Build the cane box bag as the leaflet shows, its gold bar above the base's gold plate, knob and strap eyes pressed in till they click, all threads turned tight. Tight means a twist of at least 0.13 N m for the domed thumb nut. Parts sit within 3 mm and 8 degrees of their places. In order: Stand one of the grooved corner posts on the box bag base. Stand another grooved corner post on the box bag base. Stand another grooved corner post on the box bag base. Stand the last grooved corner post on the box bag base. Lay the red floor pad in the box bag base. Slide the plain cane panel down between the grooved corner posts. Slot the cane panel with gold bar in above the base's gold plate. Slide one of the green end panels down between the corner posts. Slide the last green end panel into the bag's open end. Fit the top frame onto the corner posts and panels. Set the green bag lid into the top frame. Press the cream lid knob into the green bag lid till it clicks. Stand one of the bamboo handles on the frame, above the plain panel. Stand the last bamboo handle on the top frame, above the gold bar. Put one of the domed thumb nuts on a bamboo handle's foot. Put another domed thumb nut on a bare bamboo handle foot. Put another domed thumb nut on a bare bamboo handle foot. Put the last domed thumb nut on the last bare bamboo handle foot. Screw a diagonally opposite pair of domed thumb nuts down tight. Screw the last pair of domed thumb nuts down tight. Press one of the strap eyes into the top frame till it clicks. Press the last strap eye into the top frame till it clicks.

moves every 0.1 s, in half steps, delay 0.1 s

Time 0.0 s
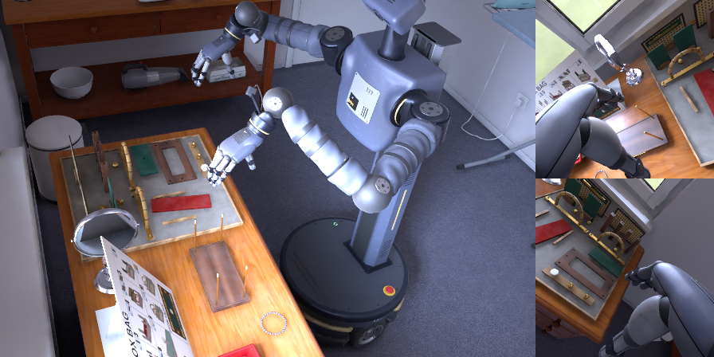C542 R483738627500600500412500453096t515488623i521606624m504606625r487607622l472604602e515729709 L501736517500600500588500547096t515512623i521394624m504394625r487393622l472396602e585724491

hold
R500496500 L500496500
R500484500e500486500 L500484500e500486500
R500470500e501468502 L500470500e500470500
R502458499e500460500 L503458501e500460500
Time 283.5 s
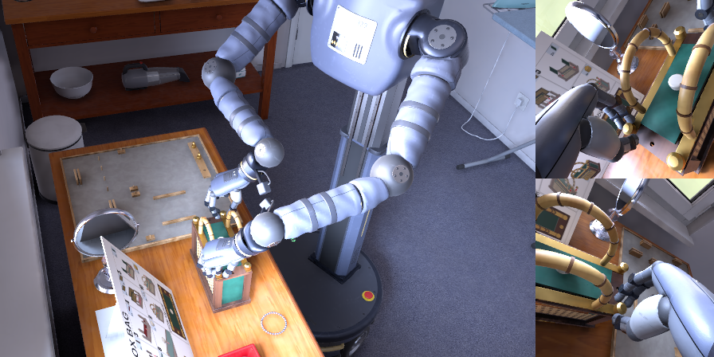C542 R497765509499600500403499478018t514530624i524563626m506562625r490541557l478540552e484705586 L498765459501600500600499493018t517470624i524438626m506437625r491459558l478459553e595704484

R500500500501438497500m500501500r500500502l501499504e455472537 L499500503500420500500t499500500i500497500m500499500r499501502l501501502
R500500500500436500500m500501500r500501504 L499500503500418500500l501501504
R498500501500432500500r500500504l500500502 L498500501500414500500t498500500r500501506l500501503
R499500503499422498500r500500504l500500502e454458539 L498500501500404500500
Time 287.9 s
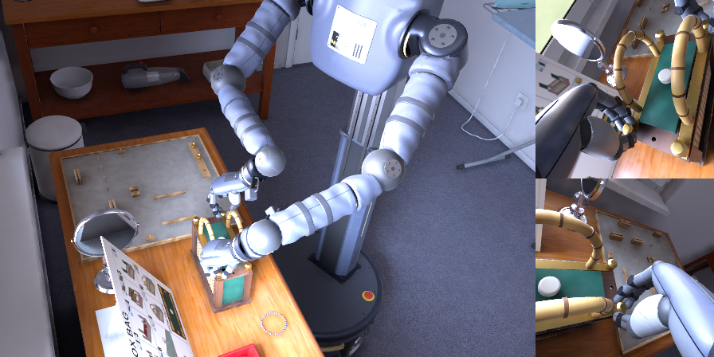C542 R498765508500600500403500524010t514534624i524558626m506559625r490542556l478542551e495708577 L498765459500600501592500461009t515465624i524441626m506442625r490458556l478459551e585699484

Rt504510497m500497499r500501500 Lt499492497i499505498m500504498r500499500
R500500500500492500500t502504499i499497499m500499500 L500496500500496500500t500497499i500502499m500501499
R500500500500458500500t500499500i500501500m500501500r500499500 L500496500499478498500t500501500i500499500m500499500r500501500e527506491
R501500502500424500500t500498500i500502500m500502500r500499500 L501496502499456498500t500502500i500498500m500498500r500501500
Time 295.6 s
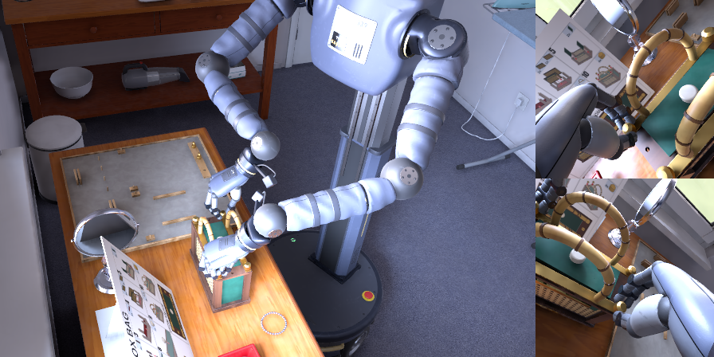C542 R497765509501600500402500479010t515535624i524559626m507559625r490541558l478541553e485706586 L498765459501600500600499492009t516465624i524441625m507441625r490460558l479459553e594701481

R500498500501584502500r500501498l500501498 L500498500501562502500
R502498499500570500500 L500498500501544502500
R503498501500534500500 Lr500498499l500500499
Rr499502499
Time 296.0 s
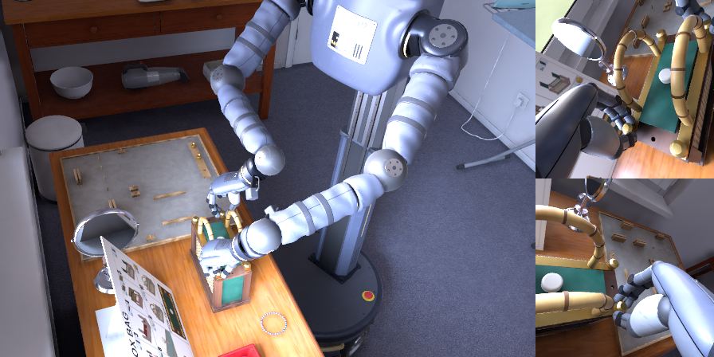C542 R497765509500600500403500525010t515535624i524559626m507559625r490542556l478542551e495709578 L498765459500600500592500461009t516465624i524441625m507441626r490458556l478458552e586697483

hold
hold
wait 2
L502496499
hold
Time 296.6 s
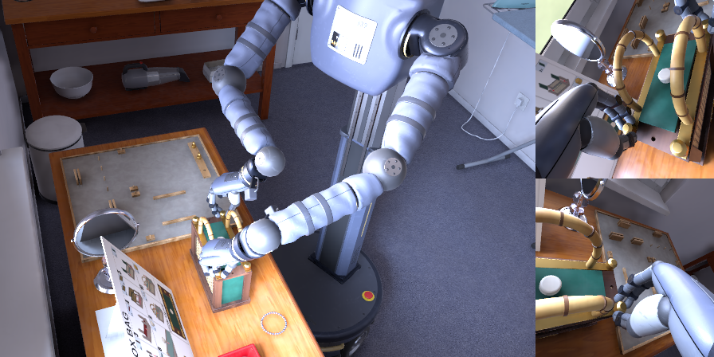C542 R497765509500600500403500524010t515535624i524560626m507559625r490543556l478542551e495709578 L498765459500600500592500461009t516465624i524441625m507441626r490457556l478459551e586697483

hold
Rt501508498i499495499m500497499 Lt498493498i499504499m500504498
R500498500500492500500t500502500i500499500m500499500 L502498499500496500500t500498500i500501500m500501500
R500498500500456500500t500499500i500501500m500501500e466488521 L502498499500478500500t500501500i500499500m500499500
R500500500500424500500t500498500i500502500m500502500 L501498502500456500500t500502500i500498500m500498500
R501500502500424500500t500497500i500504500m500504500 L501498502499440498500t500503500i500497500m500497500
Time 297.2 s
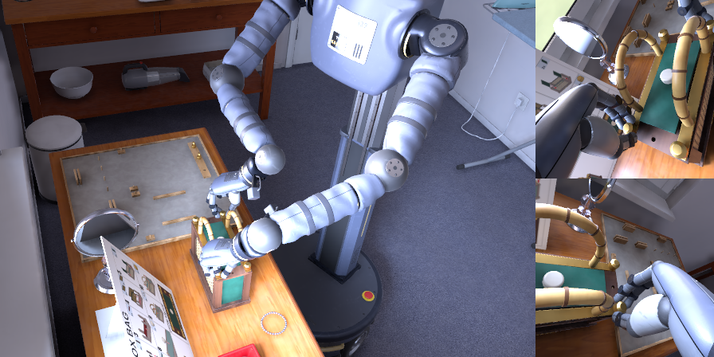C542 R497765508500600500400500503012t515533625i524561626m507560625r490543556l478542551e489707583 L498765459500600500596500472012t516466624i525439626m507439626r490457556l478459551e591699482

R501500502500438500500t500496500i500505500m500505500e453478538 L501500502500432500500t500504500i500497500m500497500
R501500502500444500500r500499502l500500503 L501502502500430500500
R500500500500444500500m500501500r500498506l500499504 L501502502500428500500i499499500m500498500r500502503l501502502
R500500500499442498500i500500499r500499504l501498506 L498500501500424500500t500501500m500499499r500503503l501503503
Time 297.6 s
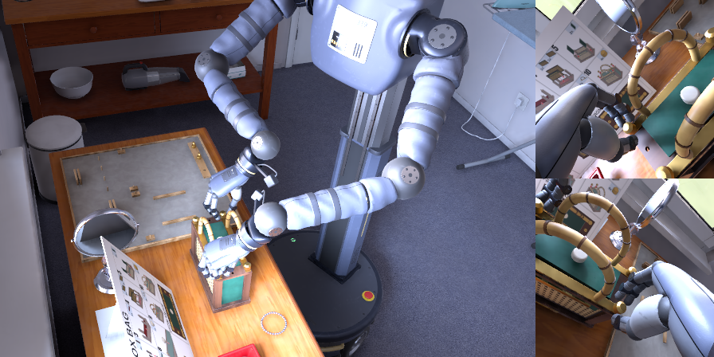C542 R498765509499600500410500456021t515529625i524565626m507565625r490542557l478542553e480702590 L498765459501600500598499522019t516470624i525436626m507435626r490457556l478459551e598703481

R499500503499438498500r500498506e458468535 L497498503500420500500r500501506l500501505
R499500503500426500500r500499505l500500502 L498500501500408500500r500500504l500500504
R498498501500424500500r500499503l500500502 L498500501498408501500r500501503
R500498500499452498500r500500502 L500500500497442499500r500500502l501500502
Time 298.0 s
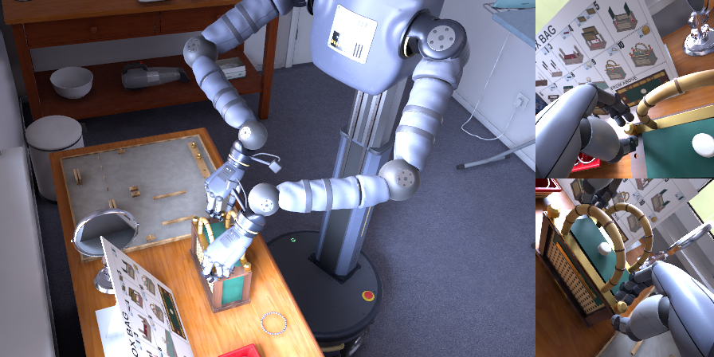C542 R497765509499600500444500417021t515529625i524565625m507565625r490540564l478540558e471695598 L498765459500600501566500575020t516470624i524436626m507435625r490459562l478461556e593709490

R500498500499484498500 L500500500499478498500r500500502
R502500499 Lr500500502l500500502
Rl501499501 Lr500500502l500500502
Lr500500502
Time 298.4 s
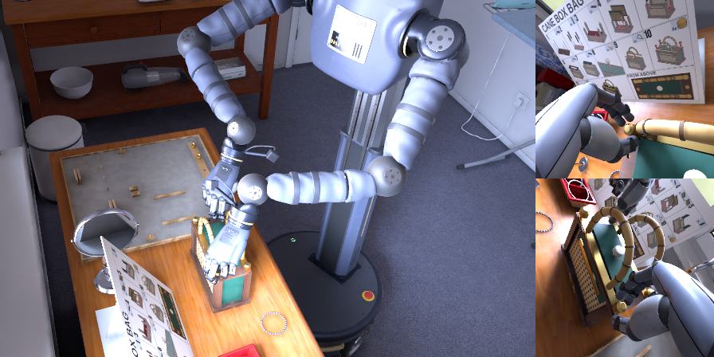C542 R497765509500600500456500410021t515529625i524565625m507565625r490540566l478540559e470694599 L498765459500600500551500586020t515470624i524436626m507435625r490460565l479461558e591709491

hold
L499502503
hold
L501502502
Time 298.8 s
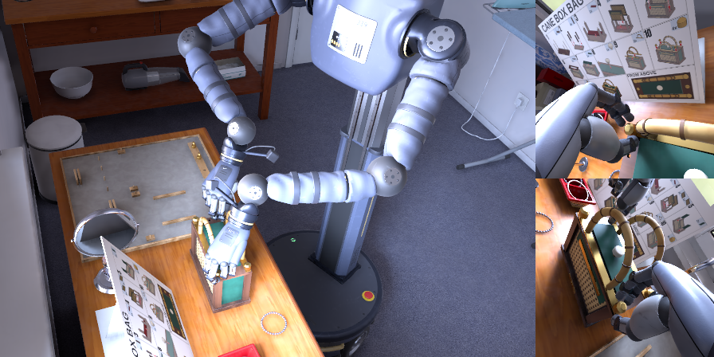C542 R497765509500600500456500410021t515529625i524565625m507565625r490540566l479539560e470694599 L498765459500600500551500586020t515470624i524436626m507435625r490460566l479461560e591709491

Lt499501500
hold
Rt500502499m500499500 Lt499500500i500502500m500501500
Rt500507499i500496500m500495500 Lt500496500i500506500m500505500
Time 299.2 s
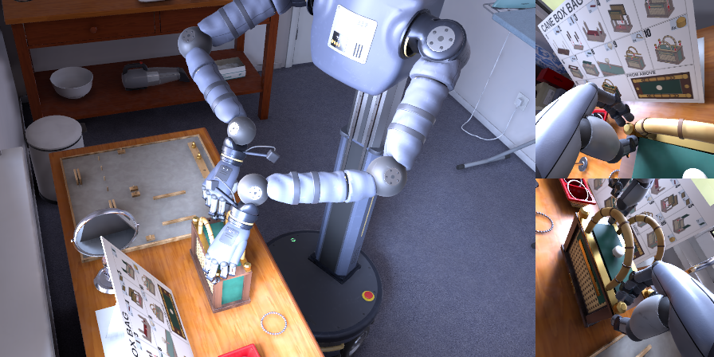C542 R497765509500600500456500410020t515529625i524565625m507564625r490540566l479539560e470694599 L498765459500600500551500586019t515470624i524436626m507435625r490460566l479461560e591710491

R502500499500498500500t500506500 L500502500500498500500
Ri499496500m500495500 Lt500496500i500506500m500505500
Rt500498500i499496500m500500499 Lt500496500i500501499m499500500
R500500500i500496500 Lt500500499i499503499m499501500
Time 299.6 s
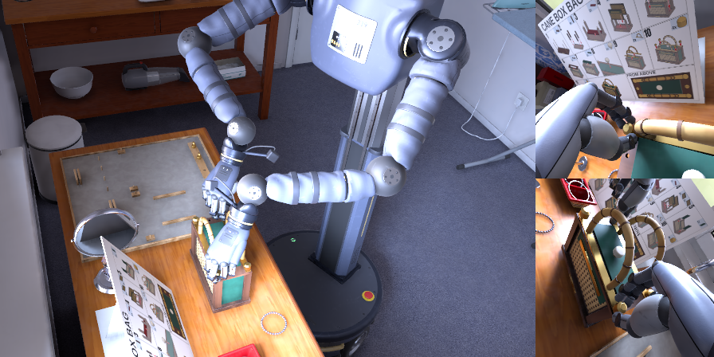C542 R497765509500600500457500410014t515532625i524560625m507561625r490540566l479539560e470694599 L497765459500600500551500586012t515466625i524441626m506439626r490460566l479461560e590710492

Rt500504499i500501500m500498499 L502500499500502500500t500496499i499504499m500503499r500500499l500500499
R500500500500524500500t501509498i499499499m500495499r500500499l500500499e510510487 L502500499500530500500t501492497i499507498m500505498r500500497l500500497
R500500500500562500500t501511498i499497499m499494499r500500497l501500497 L502500499500572500500i499506498l501500497
R502500499500578500500t500509498 L502498499500592500500r500500497
R502500499500574500500t501509497i499496498r500500497l501501497e544536460 L502498499503588501500t500492498r500500497l501499498
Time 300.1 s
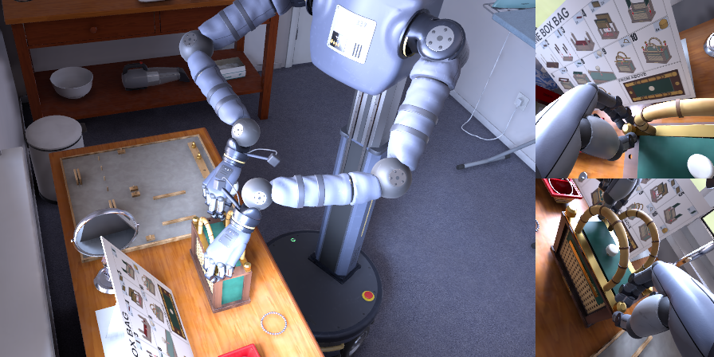C542 R497765509501600500433500426010t514535624i524560625m506559625r490540564l479539558e475699595 L498765459501600500577499564009t515465624i524442626m506440625r490460563l479461557e596707486

R502500499501566502500t502511497i499495498m500495498r500500497l501500497 L502498499503582501500t500491498i498507498m500505498l501500498
R500500500501560502500m500494497l500500498 L500498500501578502500t500491497r500500497l500500498
R500500500500556500500t503511497r500500497l500500498 L500498500501574502500l500500498e480468483
R500500500500556500500l500500498 L502498499501570502500r500499497l500500498
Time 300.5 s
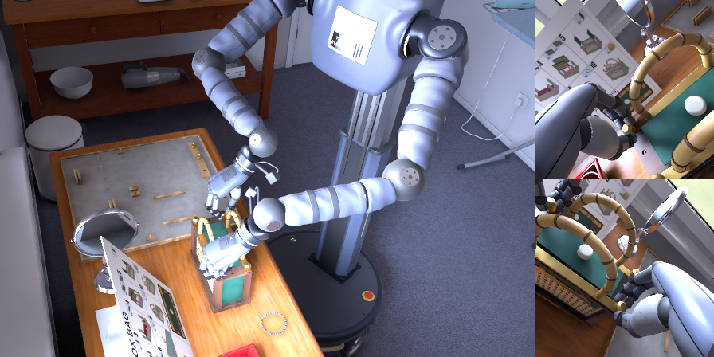C542 R498765509500600500406500466009t514535624i524560625m506559625r490540561l479539555e484705587 L498765459501600500600499508009t515465624i524442626m506440625r490460560l479460554e595700480

R500500500501570502500m500495498r500501497l500501498e548516455 L501498497501564502500
R500500500501586502500 L500498500500558500500r500499498l500499498
R500500500501564502500 L500498500500538500500
Rr500501499l500501499 L500498500500516500500
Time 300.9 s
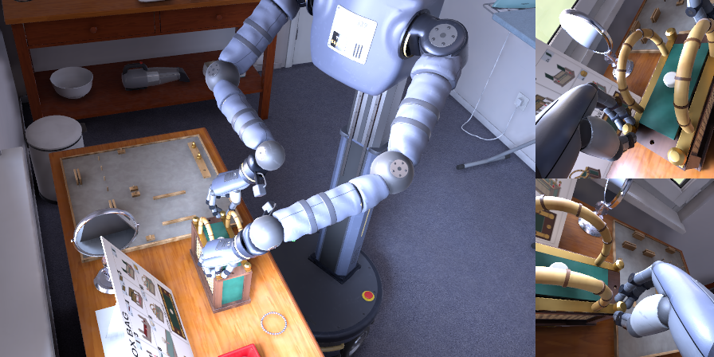C542 R498765509500600500402500520009t514536624i524560625m506559625r490541558l479540552e495709578 L498765459500600500593500464009t515465624i524442626m506441625r490459557l479460552e586696482

R499498503500504500500 Lr499499499l500499499
hold
Rr500501499l500501499
R500500500 Lr500498499
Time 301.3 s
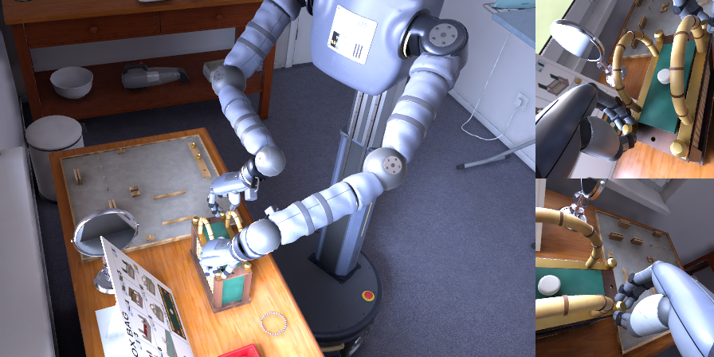C542 R498765509500600500403500525009t515535624i524560625m506559625r490542557l478541551e495709578 L498765459500600500592500461009t515465624i524442626m506441625r490458556l478458551e585696482

hold
L499496498
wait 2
Rt501507498i499497499m500497499 Lt500494499i499504499m500502499
R498500501500492500500t500501500i500499500m500499500 L501496497500496500500t500499500i500501500m500501500
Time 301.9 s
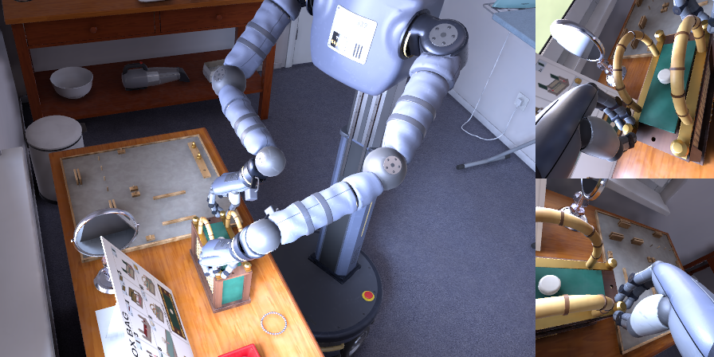C542 R498765509500600500403500524009t514535624i524560625m506559625r490542556l478542551e495709578 L498765459501600500592500461009t515465624i524442626m506441625r490457555l478458551e585696482

R498500501500458500500t500499500i500501500m500501500 L501496497500476500500t500501500i500499500m500499500
R500500500500424500500t500498500i500503500m500503500e443482544 L500498500498454501500t500502500i500498500m500498500
R501500502500422500500t500497500i500504500m500504500 L501500502500440500500t500503500i499497500m500496500e552526495
R501500502500436500500t500497500i500504500m500504500 L501500502500432500500t500503500m500496500e544532507
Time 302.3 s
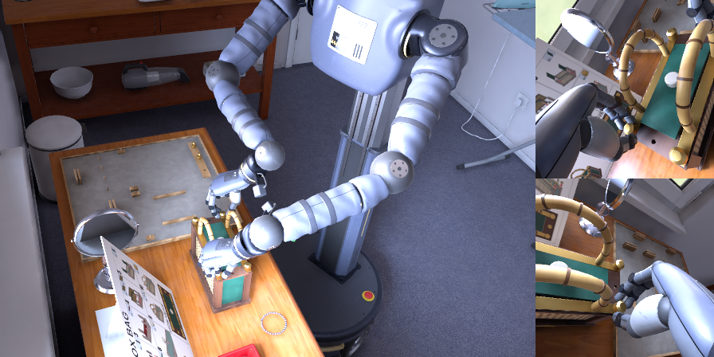C542 R497765509500600500401500487014t515533625i524562625m506561625r490542556l478542551e486706585 L498765458501600500599499483014t515468624i524439626m506439625r490457555l478458551e593699480

R500500500499444498500t500496500i500501500r500499502l500499501 L501502502500426500500t500501500i500498500
R500500500499442498500r500499504l500498504 L501502502500424500500i500497500r500501501l500500501
R501500502500440500500m500501500l501497504 L500500500500424500500t500501500i500497499r500502504l500501504
R501498502500436500500r500499506l501499505e458468533 L498498501500420500500i500499499l501503504
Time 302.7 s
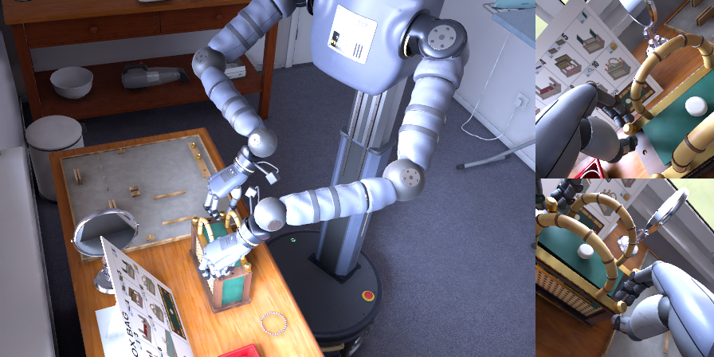C542 R497765509500600500416500445021t514529625i524564625m506564625r490541559l478540553e477701593 L498765459500600501593499537019t515469624i523435626m506435625r490457556l478458551e598705484

R499500503499424498500 L496500502499408498500r500502506l500501504
R498500501499426498500r500500504l500500503 L498502501499410498500t500501500r500500504l500500503
R498498501499456498500r500500502e476470519 L499500503497446499500r500500504l500500503
Rr500500502l500500502 L501502502497482499500r500500502
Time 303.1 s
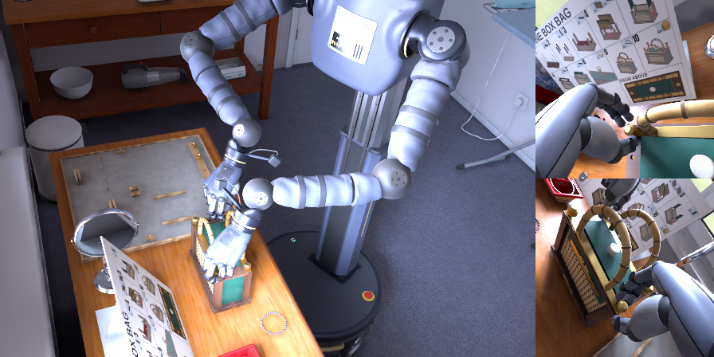C542 R497765509500600500454500411021t514529625i524564625m506565625r491540565l478539558e470694599 L497765459500600501554500584020t515471624i523435625m506435625r490459563l478460556e591710492

L504502498r500500502l501500502
Lr500500502
hold
Lr500501501l500501501
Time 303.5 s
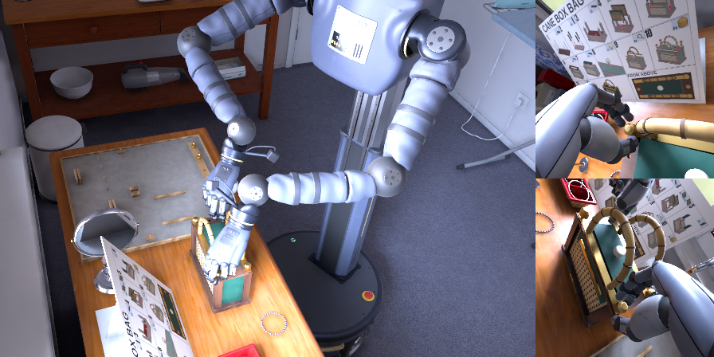C542 R498765509500600500456500410021t514529625i524564625m506565625r491540566l478539559e470693599 L498765458500600500552500586020t515471624i523435625m506435625r490459565l479460559e591710492

L497502503
L499502503502500499500
hold
hold
